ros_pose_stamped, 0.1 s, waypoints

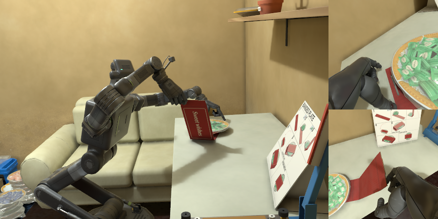R 493 -95 246, 5 54 -84, 80 -53 -29, 25, tips 16 19 107, 16 75 108, 6 43 74, -10 40 66, -22 39 60. L 605 342 22, 16 -25 -96, -98 4 -18, 70, tips 15 11 122, 15 -105 124, 6 -44 74, -10 -40 67, -21 -39 59. Base. Camera 860 -1554 603, -28 93 -25, 96 27 -7
right_pose: {position: {x: 0.4929, y: -0.0949, z: 0.2461}, orientation: {x: -0.861, y: -0.423, z: -0.145, w: 0.241}}
right_gripper: {position: 0.0250}
right_thumb: {thumb_x: 0.0159, thumb_y: 0.0191, thumb_z: 0.1066}
right_index: {index_x: 0.0163, index_y: 0.0747, index_z: 0.1076}
right_middle: {middle_x: 0.0060, middle_y: 0.0434, middle_z: 0.0742}
right_ring: {ring_x: -0.0101, ring_y: 0.0405, ring_z: 0.0661}
right_little: {little_x: -0.0217, little_y: 0.0391, little_z: 0.0596}
left_pose: {position: {x: 0.6047, y: 0.3418, z: 0.0222}, orientation: {x: 0.677, y: -0.720, z: 0.148, w: 0.026}}
left_gripper: {position: 0.0704}
left_thumb: {thumb_x: 0.0153, thumb_y: 0.0109, thumb_z: 0.1224}
left_index: {index_x: 0.0149, index_y: -0.1054, index_z: 0.1237}
left_middle: {middle_x: 0.0059, middle_y: -0.0436, middle_z: 0.0743}
left_ring: {ring_x: -0.0099, ring_y: -0.0403, ring_z: 0.0667}
left_little: {little_x: -0.0209, little_y: -0.0388, little_z: 0.0592}
base: {forward: 0.0000, left: 0.0000, turn_left: 0.000}

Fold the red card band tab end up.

right_pose: {position: {x: 0.4932, y: -0.0886, z: 0.2481}, orientation: {x: -0.853, y: -0.424, z: -0.158, w: 0.261}}
right_gripper: {position: 0.0245}
right_thumb: {thumb_x: 0.0158, thumb_y: 0.0190, thumb_z: 0.1066}
right_index: {index_x: 0.0162, index_y: 0.0743, index_z: 0.1075}
right_middle: {middle_x: 0.0060, middle_y: 0.0434, middle_z: 0.0745}
right_ring: {ring_x: -0.0103, ring_y: 0.0402, ring_z: 0.0660}
right_little: {little_x: -0.0206, little_y: 0.0392, little_z: 0.0595}
left_pose: {position: {x: 0.6053, y: 0.3406, z: 0.0184}, orientation: {x: 0.678, y: -0.720, z: 0.151, w: 0.024}}
left_gripper: {position: 0.0683}
left_thumb: {thumb_x: 0.0191, thumb_y: 0.0085, thumb_z: 0.1230}
left_index: {index_x: 0.0148, index_y: -0.1055, index_z: 0.1240}
left_middle: {middle_x: 0.0060, middle_y: -0.0431, middle_z: 0.0744}
left_ring: {ring_x: -0.0100, ring_y: -0.0407, ring_z: 0.0657}
left_little: {little_x: -0.0206, little_y: -0.0388, little_z: 0.0592}
base: {forward: -0.0002, left: 0.0004, turn_left: 0.000}
